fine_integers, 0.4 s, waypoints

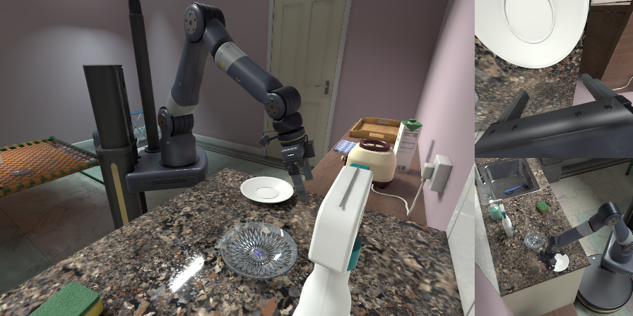R 406 -427 53, 29 -19 -94, 55 84 0, 110. Camera 127 -930 351, 17 91 -38, 98 -19 0
40619,-42719,5314,7960,26800,-1469,11000

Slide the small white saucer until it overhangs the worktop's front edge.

39152,-41652,5137,7974,26816,-1456,11000
